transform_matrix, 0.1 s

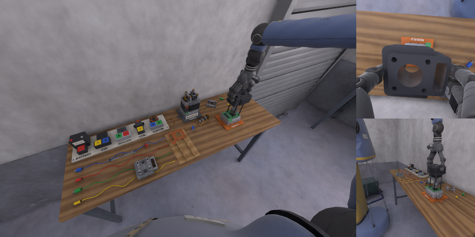R 822 -464 257, 0 -2 -100, -36 93 -2, 120, tips 0 -73 177, 15 69 178, -15 69 178. Base. Head -4 47. Camera 138 -14 807, 67 -4 -74, -6 -100 -1
matrix: -0.933 -0.359 -0.001 0.822 -0.359 0.933 -0.017 -0.464 0.007 -0.015 -1.000 0.257; gripper: 0.120; thumb: 0.000 -0.073 0.177; index: 0.015 0.069 0.178; middle: -0.015 0.069 0.178
base: 0.000 0.000 0.000
head: -0.063 0.829

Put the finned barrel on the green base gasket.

matrix: -0.933 -0.359 0.001 0.822 -0.359 0.933 -0.020 -0.464 0.006 -0.020 -1.000 0.238; gripper: 0.105; thumb: 0.000 -0.040 0.177; index: 0.015 0.043 0.179; middle: -0.015 0.042 0.179
head: -0.060 0.828
